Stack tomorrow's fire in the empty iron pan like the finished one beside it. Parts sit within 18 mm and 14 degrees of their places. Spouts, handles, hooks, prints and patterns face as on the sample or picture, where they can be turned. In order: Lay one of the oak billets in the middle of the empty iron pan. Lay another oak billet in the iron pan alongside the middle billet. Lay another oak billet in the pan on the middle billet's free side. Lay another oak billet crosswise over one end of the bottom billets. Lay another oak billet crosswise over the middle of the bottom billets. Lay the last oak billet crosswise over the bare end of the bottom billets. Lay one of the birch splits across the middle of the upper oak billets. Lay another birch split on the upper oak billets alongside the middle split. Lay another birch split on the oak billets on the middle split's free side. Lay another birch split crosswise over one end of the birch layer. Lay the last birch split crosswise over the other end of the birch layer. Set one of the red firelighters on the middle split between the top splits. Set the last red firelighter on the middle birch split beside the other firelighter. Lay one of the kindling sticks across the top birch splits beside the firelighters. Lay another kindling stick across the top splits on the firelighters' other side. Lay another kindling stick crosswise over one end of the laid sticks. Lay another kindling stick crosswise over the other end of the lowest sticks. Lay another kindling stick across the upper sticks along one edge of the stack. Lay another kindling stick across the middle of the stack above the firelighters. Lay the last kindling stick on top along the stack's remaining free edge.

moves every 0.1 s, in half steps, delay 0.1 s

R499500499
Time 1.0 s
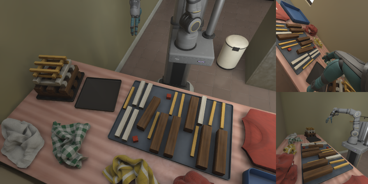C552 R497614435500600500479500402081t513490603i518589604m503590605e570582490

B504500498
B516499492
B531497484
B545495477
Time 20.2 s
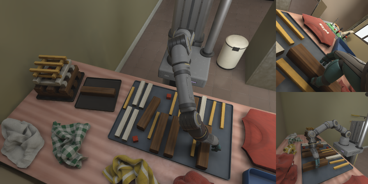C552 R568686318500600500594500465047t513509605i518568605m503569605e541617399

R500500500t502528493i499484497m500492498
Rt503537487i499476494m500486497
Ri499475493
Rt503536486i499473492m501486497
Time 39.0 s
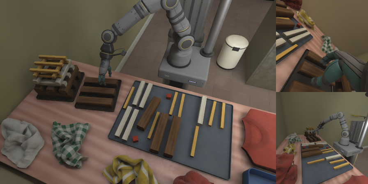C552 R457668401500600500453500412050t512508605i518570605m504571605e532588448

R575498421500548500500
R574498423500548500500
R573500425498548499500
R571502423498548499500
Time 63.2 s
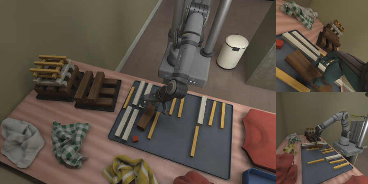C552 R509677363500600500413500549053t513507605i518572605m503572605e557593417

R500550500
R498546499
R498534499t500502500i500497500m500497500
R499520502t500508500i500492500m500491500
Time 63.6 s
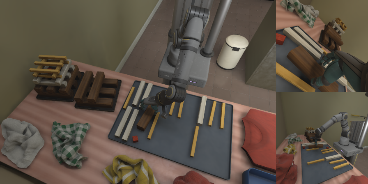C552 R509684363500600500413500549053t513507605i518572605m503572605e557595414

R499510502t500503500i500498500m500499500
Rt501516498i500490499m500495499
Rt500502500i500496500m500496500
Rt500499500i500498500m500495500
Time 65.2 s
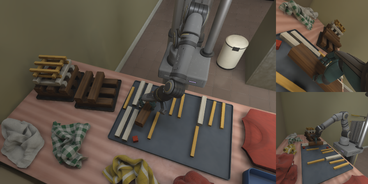C552 R505676365500600500412500547037t513515605i518564605m504565605e557593418

R390456575500478500500t501516497i499490498
R381472580500476500500t501522494i500486497m500493498
R378482581500476500500t502527492i500482496m500491498
R378490581500476500500t502529491i500481495
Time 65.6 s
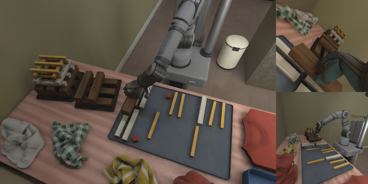C552 R487669377500600500406500535037t513515604i518564605m503565605e553588428

R380492582502476501500m500490497
R383498577502476501500
R391506573499478502500t502526493i499482496m500491498
R412514559499482502500t502524493i499484496m500492498
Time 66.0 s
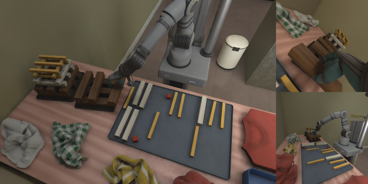C552 R467668391500600500402500522036t513516605i519564605m503565605e548587432

R441520541t502523494i499485497
R470520520500494500500t502521495i499486497m500493498
Rt502519496i499487498
Rm500494499
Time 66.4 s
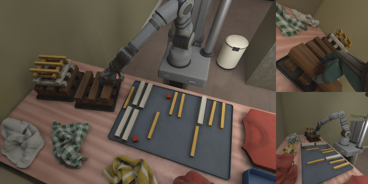C552 R457672397500600500401500515037t513515605i518564605m503565605e543588432

R498500499t502518496i499488498
Rt502519496
Rt502520495i500486497
R500500500t501523494i500484497m500492498
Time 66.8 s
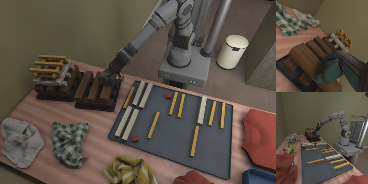C552 R457672397500600500401500515037t514515605i517564605m503565605e543588431

R500508500t501524494
R500516500
R500522500500498500500
R500522500t501518496i499488498m501494499
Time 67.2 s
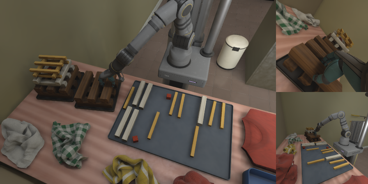C552 R457674397500600500401500515037t513515605i518564606m503565605e542589431

Rt500506499i500496499m500498499
Rt500499500i500501500m500501500
Rt500499500
Rt500499500i500502500m500502500
Rt500498500i500502500m500503500
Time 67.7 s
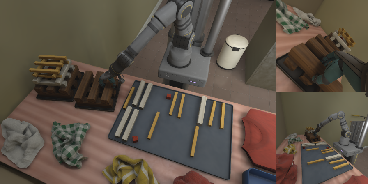C552 R457676398500600500401500514041t513513605i518566606m503566605e542589430

Rt500494500i500506500m500506500
Rt500493500
Rt500495500m500503500
R498498499t500498500
R498490499
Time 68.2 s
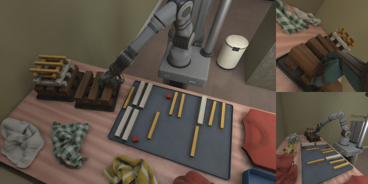C552 R457676398500600500401500514052t513507605i518572606m503572605e542589430

R500476497
R505452486500502500500
R514430468500506500500t500501500m500499500
R528432436500510500500t500506500i500494500m500495500
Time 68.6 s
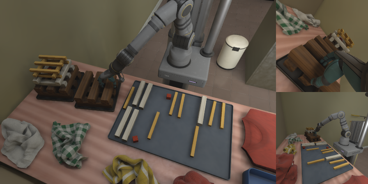C552 R457673397500600500401500515053t513506605i518572606m503572605e543588431

R543450404500514500500t500510500i500490500
R552478379500516500500t500504500i500496500m500495500
R557496370500518500500t500504500i500495500m500495500
R558514368500518500500t500501500m500499500
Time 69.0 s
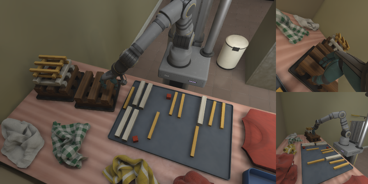C552 R463663383500600500402500522040t513513605i518565606m503567606e545589428

R557528372500518500500t500512498i500490498m500496499
R552550386500516500500t500502500i500499500m500498500
R542572406500514500500
R528578436
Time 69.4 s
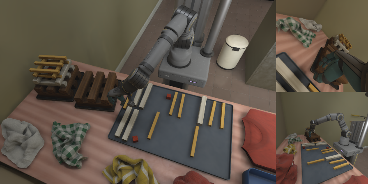C552 R473667362500600500405500532029t513520604i518558605m503563605e545597414

R515570464500504500500
R507546485
hold
hold
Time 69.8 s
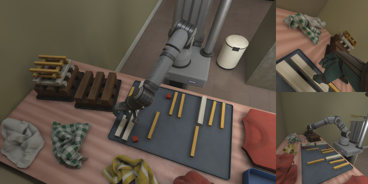C552 R477679353500600501407500536034t513516605i518562606m503563605e545605406

hold
hold
R499510502
R499520502
R500536503e492510494
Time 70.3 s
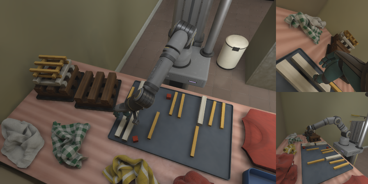C552 R477680353500600500406500535034t513516605i518562606m503563605e545606406

R500544500
R500540500
R500530500t500503500i500496500m500497500
R500516500t500505500i500494500m500495500
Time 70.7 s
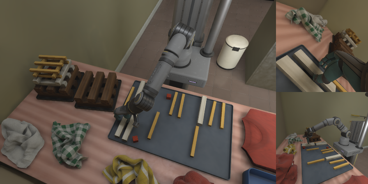C552 R477687353500600500407500536034t513516605i518562606m503563605e543608405

R500508500t500505500i500494500m500494500
Rt500505500i500495500m500494500
Rt500507498i500495498m500498499
Rt502521493i499486495m501495497
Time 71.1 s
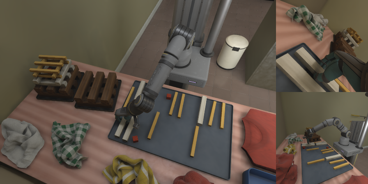C552 R477689353500600500406500535024t513520605i518556606m503557606e543609404

Rt503532487i499479492m501491496
Ri499479492
Rt504531486i499477491m500489496
Rt504530487i499479491
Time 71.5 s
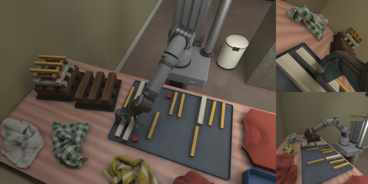C552 R477689353500600500406500535020t512523604i518555605m504556605e543609404

Rt504527489i498481493m500491497
R499494502t503523491i497484494m500492497
R499482502t503520493i497486495m500493498
R498460503500496500500t503518494i499487496m500494498
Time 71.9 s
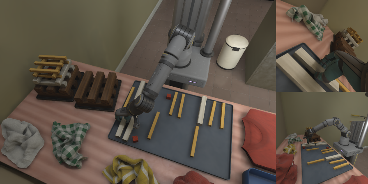C552 R477689353500600500406500535020t512523604i518555605m504556605e543609404

R494432508500492500500t503516495i499488496
R485412516500482500500m500495498
R477400527500470500500
R471408538500460500500t502518495i499487496
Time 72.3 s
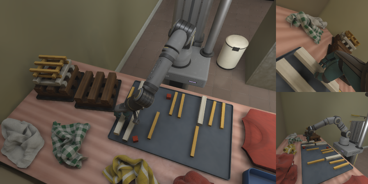C552 R476680354500600500405500531021t513522604i518555605m503556605e544604408

R466424545500454500500t502520494i499486495m500494498
R465444546500452500500
R463458545500452500500
R463466545500452500500
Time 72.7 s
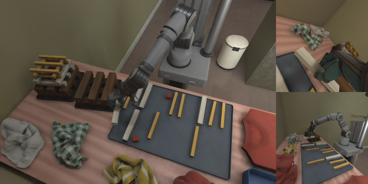C552 R471666361500600500400500507021t513522604i517555605m503556605e544594419

R463472545500452500500
R463476545500450500500
R465482546500450500500
R465484546500450500500
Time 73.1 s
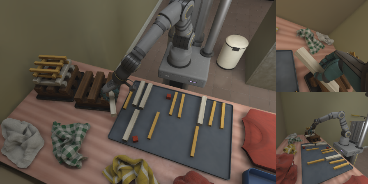C552 R465661368500600500402500478021t513522604i517555605m503556605e542589429

R465486546500452500500
R463488545500452500500
R463490545500450500500
R463490545499450502500
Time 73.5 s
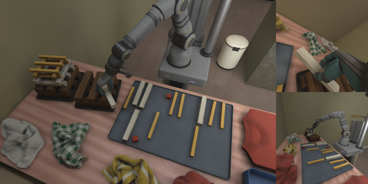C552 R459659376501600500413500451021t513522604i517555605m503556605e539588437

R463492545499450502500
R463494545499450502500t501521493
R463498545502450501500
R462500547502450501500
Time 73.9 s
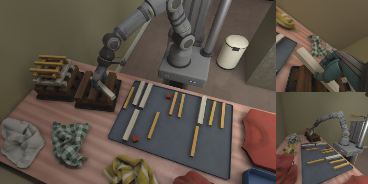C552 R453658384500600500430500428021t513522604i517555605m503556605e533588443

R465500546500450500500
R465504546500450500500
R465508546500450500500
R464514543500452500500
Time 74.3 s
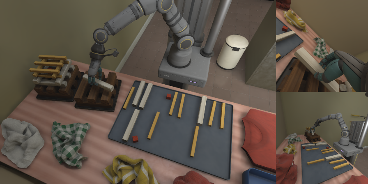C552 R447658392500600500454500411021t513522604i517555605m503556605e525592448

R467518540500456500500
R476524532500464500500
R483528522500476500500
R492524511500486500500
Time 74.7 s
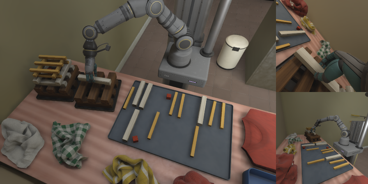C552 R441661399500600500479500402021t513522604i517555605m503556605e515599452

hold
R500506500
hold
hold
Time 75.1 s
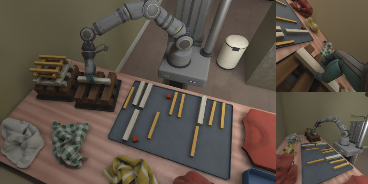C552 R440664400500600500485500401021t513522604i517555605m503556605e513602452

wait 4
R501498498
hold
hold
R502510497
R504518495
R504524495
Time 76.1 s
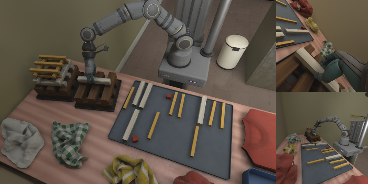C552 R440664400500600500485500401021t513522604i517555605m503556605e513602452

R502524497t501516496i500489497m500496499
Rt500505499i500496499m500499500
Rt500499500i500501500m500501500
Rt500499500i500501500m500501500
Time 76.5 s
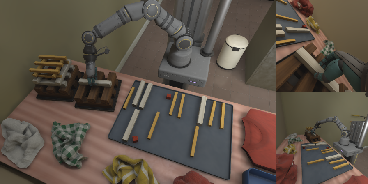C552 R441668400500600500485500401022t512521605i517555605m503556605e512602452

Rt500499500i500502500m500502500
Rt500498500i500502500m500502500
Rt500495500i500506500m500506500
Rt500495500
hold
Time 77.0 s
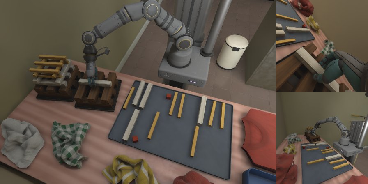C552 R441669400500600500485500401031t512517605i517561605m503561605e512602452

R498498499i500502500
R500488500500498500500
R501476498
R512452497500492500500
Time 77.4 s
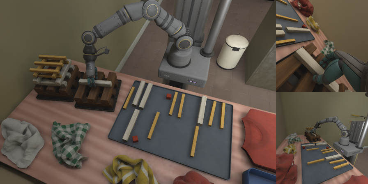C552 R440668400500600500485500401036t512515605i517563605m503563605e512602452

R526430495500484500500t500501500i500499500m501499500
R548430494500472500500
R564448491500462500500
R577474488500456500500
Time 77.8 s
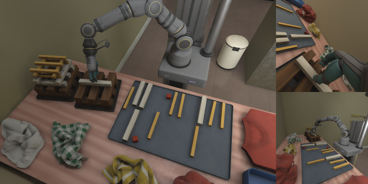C552 R446657399500600500496500400035t512515605i517563605m504563605e515599452

R582494487500452500500
R584506489500450500500
R584514489501450498500
R584518489501450498500
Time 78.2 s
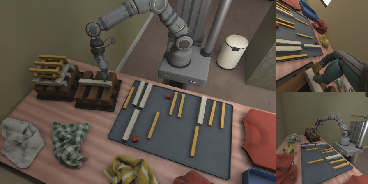C552 R459656397499600500524500403035t512516605i517563605m504563605e520595453

R582522487501452498500e514488505
R582524487500452500500
R582526487500452500500
R583528490500450500500
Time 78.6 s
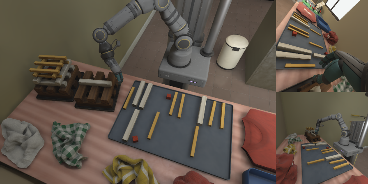C552 R474660395500600500550500414035t512516605i517563605m504563605e523593454

R584530489501450498500
R582530487501450498500
R582532487501452498500
R582536487500452500500
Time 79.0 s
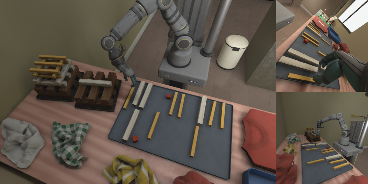C552 R488665394500600500573500432035t512516605i517563605m504563605e525591453

R581540489500452500500
R578548489500454500500
R570554491500458500500
R552554492500470500500
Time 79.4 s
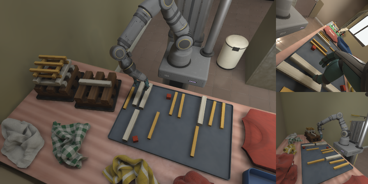C552 R502672392500600500589500455035t512516605i517563605m504563605e526591451

R529546495500482500500
R511532498
hold
hold
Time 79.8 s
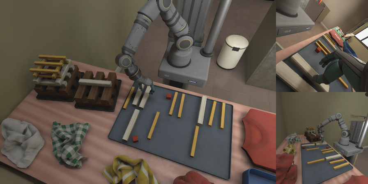C552 R507680391500600500594500465035t512516605i517563605m504563605e524592449

hold
R498510499
R498520499
R498536499
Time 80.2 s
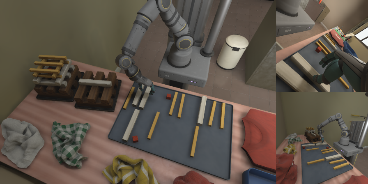C552 R507681391500600500594500465035t512516605i517563605m504563605e524593449

R498546499
R498542499
R500532500t500503500i500497500m500497500
R500518500t500505500i500495500m500495500
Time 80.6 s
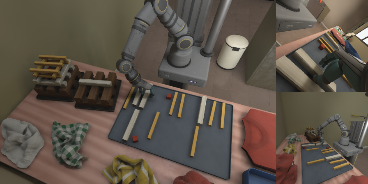C552 R507688391500600500594500465034t512516605i517562605m504562605e520596448

R500510500t500505500i500494500
Rt500505500i500494500m500495500
Rt500505500m500496500
Rt501507498i500495498m500498499
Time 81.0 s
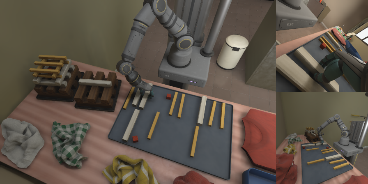C552 R507690391500600500594500465024t512520605i517556606m504557605e519597448

Rt502521493i500487495m500495497
Rt504532486i499480492m500491496
Ri499480492m500490496
Rt504531486i499478491
hold
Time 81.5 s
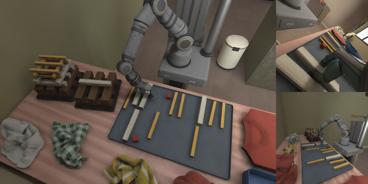C552 R507690391500600500594500465020t513523604i516556605m504556604e519597448

R500494500t503528488i502480492m500491497
R500482500t502526489i504481493m501493497
R497462500t500524490i503483494m501494498
R493436502500504500500t500522492i500485495m500494498
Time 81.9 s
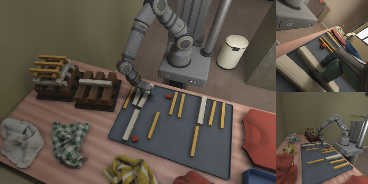C552 R507689391500600500594500465020t514523604i517556605m503555604e519596448

R481412505500510500500t500520493m500494498
R466394512500520500500i501486495m500494498
R448392518501532498500t501519494i501486496
R436404524501540498500i500487496
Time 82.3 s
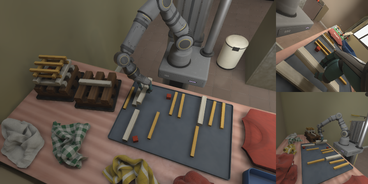C552 R504676392499600500592501460021t512523604i517556605m504556605e525591450

R427424527501544498500i499487496
R423442529500546500500
R421456528498548499500t503521493
R420466529500548500500t503522492i500486495
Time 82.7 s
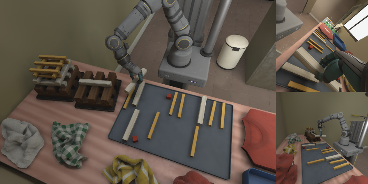C552 R492661396500600500579500439021t511522604i518555605m504556605e530589453

R421472528500548500500
R423478529500548500500t504522492i499485495m500493497
R423482529500548500500
R423484529500548500500
